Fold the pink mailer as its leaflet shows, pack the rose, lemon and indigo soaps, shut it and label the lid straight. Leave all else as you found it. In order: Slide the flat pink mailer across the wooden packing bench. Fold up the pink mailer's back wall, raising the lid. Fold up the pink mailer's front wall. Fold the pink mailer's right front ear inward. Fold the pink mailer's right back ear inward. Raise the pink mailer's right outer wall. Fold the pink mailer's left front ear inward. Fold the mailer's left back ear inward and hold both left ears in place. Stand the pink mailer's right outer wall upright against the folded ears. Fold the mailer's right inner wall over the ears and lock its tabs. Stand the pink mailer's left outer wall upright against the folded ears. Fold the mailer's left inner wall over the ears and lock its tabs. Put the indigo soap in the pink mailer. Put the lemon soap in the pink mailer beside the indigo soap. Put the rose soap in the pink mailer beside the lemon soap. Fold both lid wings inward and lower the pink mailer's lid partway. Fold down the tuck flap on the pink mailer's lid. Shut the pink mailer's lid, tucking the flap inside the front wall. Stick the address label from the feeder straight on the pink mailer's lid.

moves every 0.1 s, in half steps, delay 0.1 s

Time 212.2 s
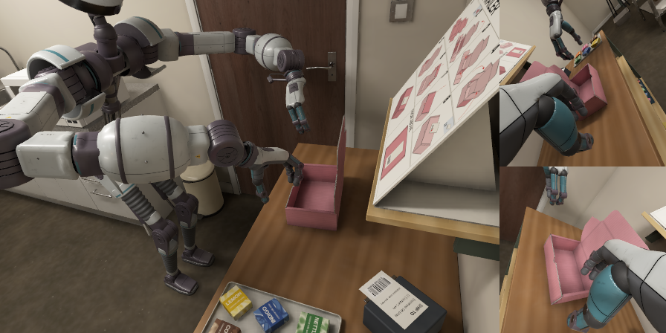C535 R493642421511599497584492553080t522508654i530608655m506608655e362562380 L524646515522596483513515598036t521470653i530413655m505414654e476594649

R419496476508536502500 L488480604491470520500e440472595
R416502476508536502500 L486482603490472522500e435472592
R419496476506538501500 L489476602489472519500e431466587
R417498475505538503500 L488480604491472520500
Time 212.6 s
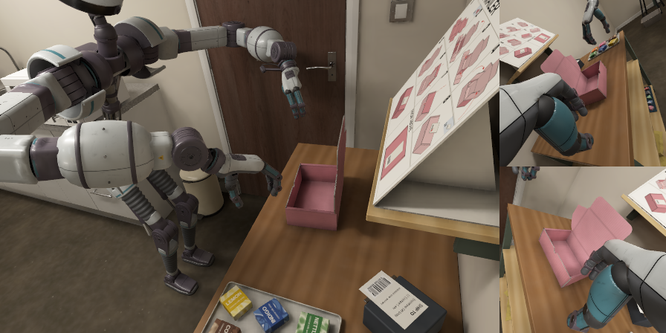C535 R476641416510600500595491529080t522508654i530608655m506608655e343559377 L521641535513597479490522597036t521470653i530413655m505414654e463588669

R427500478507534504500 L488484592492474518500
R457500486503520502500 L492490553
hold
L504504498
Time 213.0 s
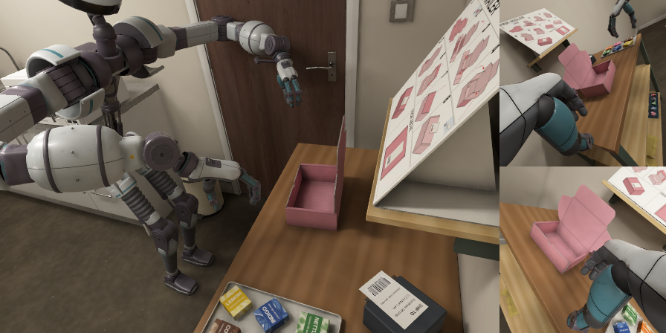C535 R463640413509600501599491510080t522508654i530608655m506608655e327561376 L518638551507597475474526593036t521470653i530413655m505414654e451582683

L506504497
hold
L497498501500500500500
R496496502 L496498502
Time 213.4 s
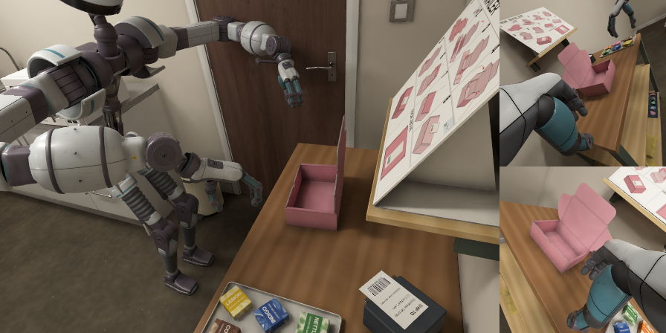C535 R464641412508600501599492510080t522508654i530608655m506608655e327561376 L519638550507597476474525593036t521470653i530413655m505414654e451582683

R496496502 L497500501
hold
hold
hold
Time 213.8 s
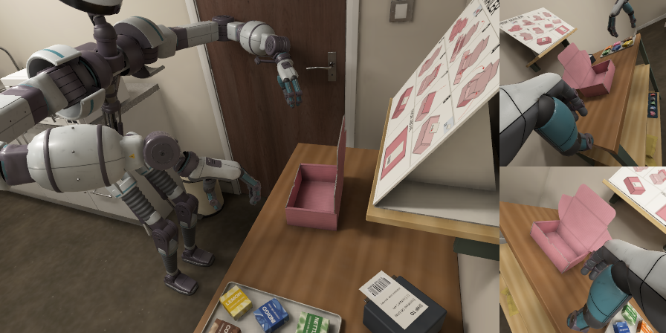C535 R464640412508600501599492510080t522508654i530608655m506608655e327561376 L518638550507597476474525593036t521470653i530413655m505414654e451582683

R500500500
Rt500499500i500502501m500498499
Rt500493500i498508501m500480492
Rt500486500i495515500m501458473
Rt500481499i493513499m502453455
Rt500485498i494512497m502469454
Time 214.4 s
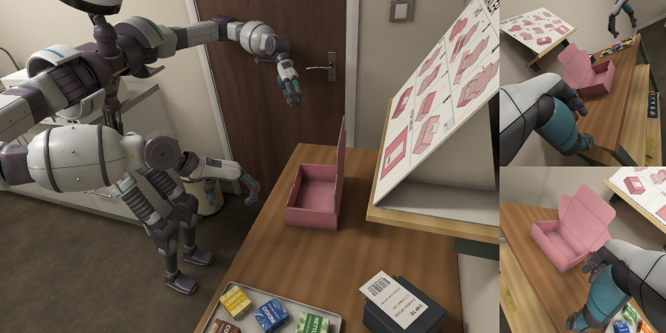C535 R464640412508600501599492510080t521501654i527617656m506585644e327561376 L518638550507597476474525593036t521470653i530413655m505414654e451582683

hold
Rm501496488
Rm500499493
Rm500500494
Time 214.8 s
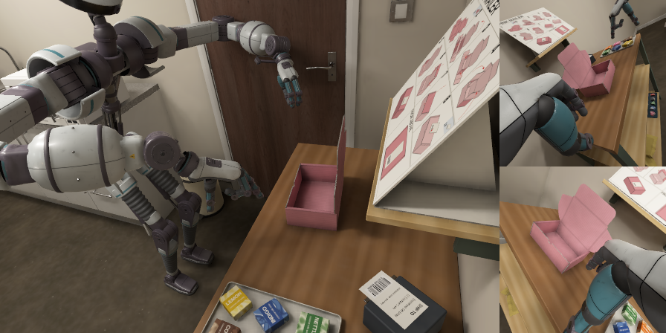C535 R464640412508600501599492510085t521487652i522629653m508554599e327561376 L518638550507597476474525593036t521470653i530413655m505414654e451582683

hold
hold
hold
B503497500
B510491500
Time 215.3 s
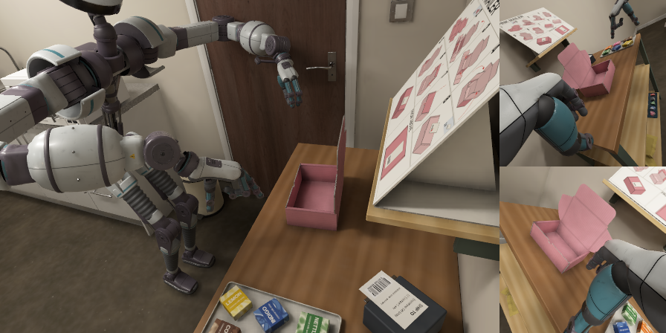C535 R464640412508600501599492510085t521486652i522629653m508554593e327561376 L518638550507597476474525593036t521470653i530413655m505414654e451582683

B519483500
R502506492502500501500 B527476500
B533470500
B537467500
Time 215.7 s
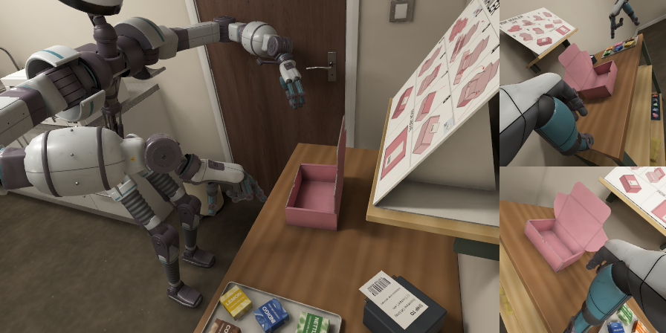C535 R467640405508600501599492510085t521486652i522629653m508554593e330561368 L521638543507597475474526593036t521470653i530413655m505414654e454582675

B538465501
B537466501
B534468501
B530473500
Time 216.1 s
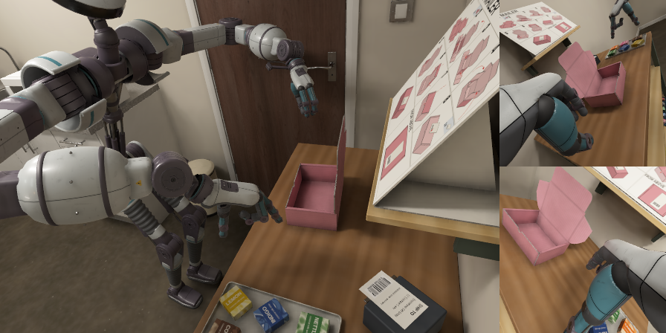C535 R476640385508600502599492510085t521486652i522629653m508554593e339561349 L530638523507597476474525593036t521470653i530413655m505414654e462582656

B524479500
B516486500
R499496506 B507493500
hold
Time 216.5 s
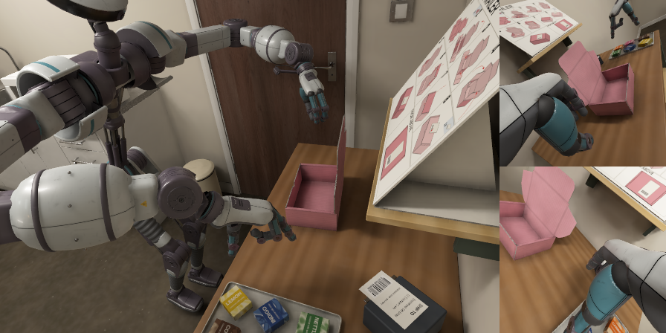C535 R482641372508600502599492510085t521486652i522629653m508554593e345561336 L536638510506597476474525593036t521470653i530413655m505414654e468582643

L496496507
hold
hold
hold
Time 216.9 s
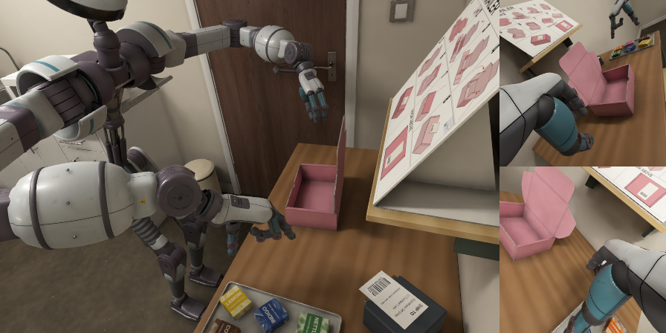C535 R481640373508600501599492510085t521486652i522629653m508554593e345561336 L535638511507597476474525593036t521470653i530413655m505414654e468582643

hold
hold
hold
hold
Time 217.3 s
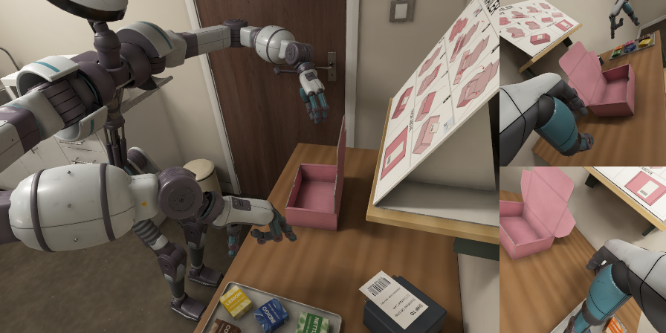C535 R481640372508600502599492510085t521486652i522629653m508554593e345561336 L536638510507597476474525593036t521470653i530413655m505414654e468582643

hold
hold
hold
hold
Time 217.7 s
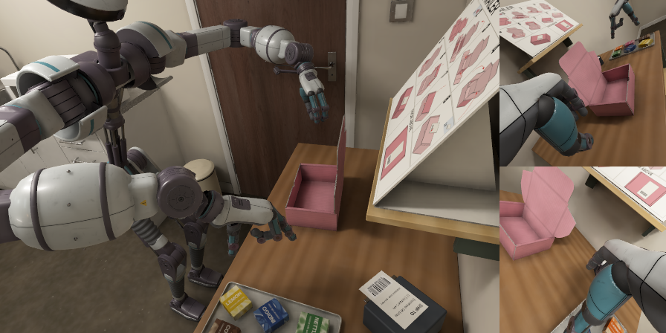C535 R481640372508600501599492510085t521486652i522629653m508554593e345561336 L536638510507597476474525593036t521470653i530413655m505414654e468582643

hold
hold
hold
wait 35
R498524480491488499500t500502501i500491502
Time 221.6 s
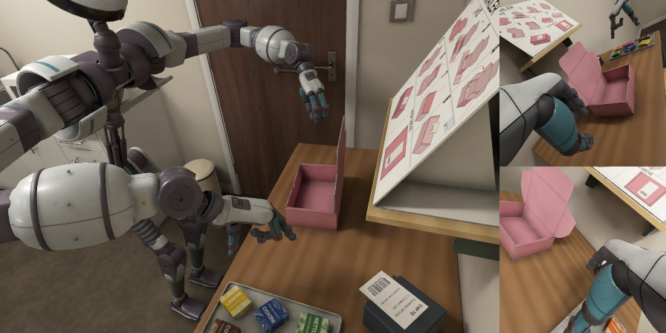C535 R481640372508600501599492510085t521486652i522629653m508554593e345561336 L536638510507597476474525593036t521470653i530413655m505414654e468582643

R497550461482476499500t500505501i500488502
R495566449478472498500t500508501i500486501
R495566449478470498500t500511501i500489500
R495564449478470498500t500512501i500490500e512508500
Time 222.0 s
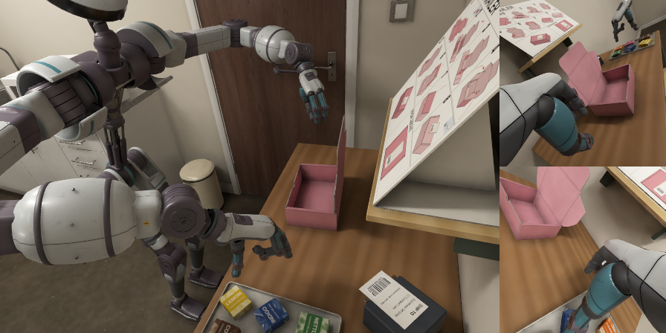C535 R481650364510599491596493526073t521492653i522615655m508554593e345563336 L536638510507597476474525593036t521470653i530413655m505414654e468582643

R497564450478470498500i500495500e514506499
R497562450476472497500t500505499i500495500e516508500
R495560453478474498500t500506499
R497536470485482498500t500504500i500499500
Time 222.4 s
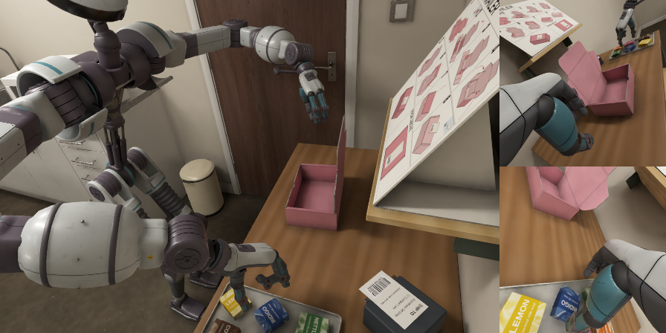C535 R480663353514596478588498547057t522503654i522607654m508554593e348565335 L536638510507597476474525593036t521470653i530413655m505414654e468582643

R497518489t500507500i500490500m500500498
Rt499500500i500499500m501500500
Rt500503500i500501500m500500501
Rm500500501
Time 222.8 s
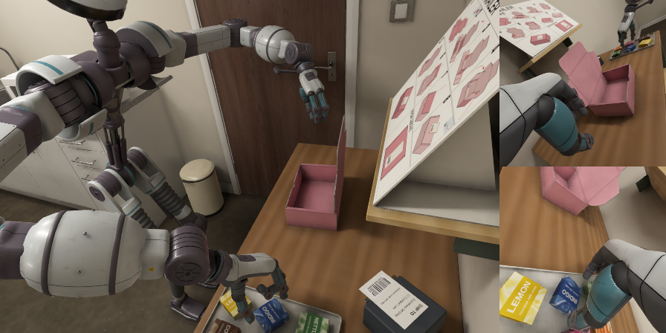C535 R480666351516595474586500552049t521508654i522602655m509554592e349566335 L536638510507597476474525593036t521470653i530413655m505414654e468582643

hold
R501502498
hold
R501502498
hold
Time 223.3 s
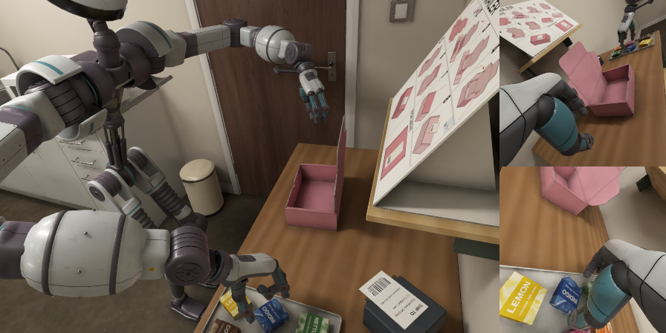C535 R480666350516595474586500552049t522510654i522605655m508554593e349566335 L536638510507597476474525593036t521470653i530413655m505414654e468582643

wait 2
R500518500
R502534501
R502540501
R502530501
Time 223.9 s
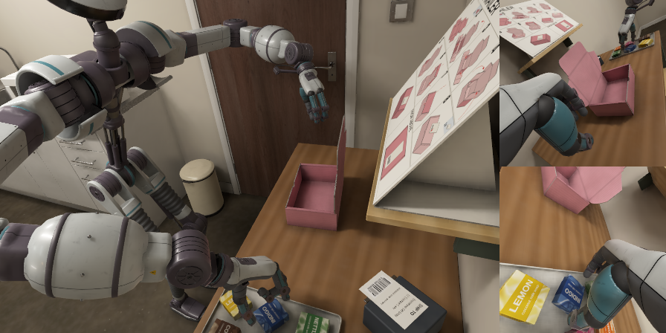C535 R480670350516595474586500551049t522510654i522605655m508554593e350567336 L536638510507597476474525593036t521470653i530413655m505414654e468582643

R500526500
R498524499
R498516499
hold
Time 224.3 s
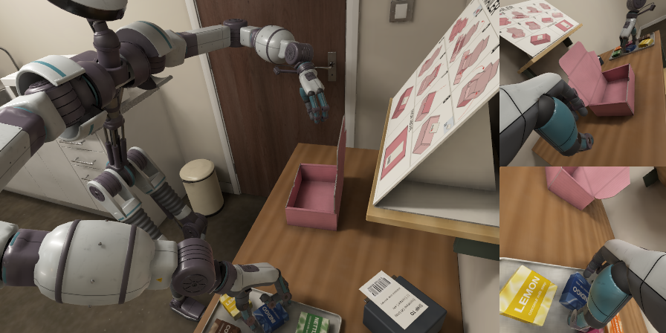C535 R481676351516595474586500551049t522510654i522605655m508554593e352569336 L536638510507597476474525593036t521470653i530413655m505414654e468582643

hold
hold
Rt500503500i500496500
Rt500504500i500495500
Rt500504500i500495500
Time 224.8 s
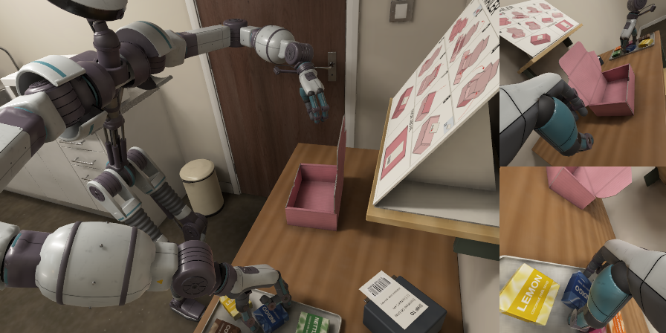C535 R480677350516595474586500551047t522511654i522603655m508554593e352569336 L536638510507597476474525593036t521470653i530413655m505414654e468582643

Rt500504500i500495500
Rt500504500i500495500
Rt500504500i499500500
Rt500503500i500497500
Rt500509499i501490499m500500497
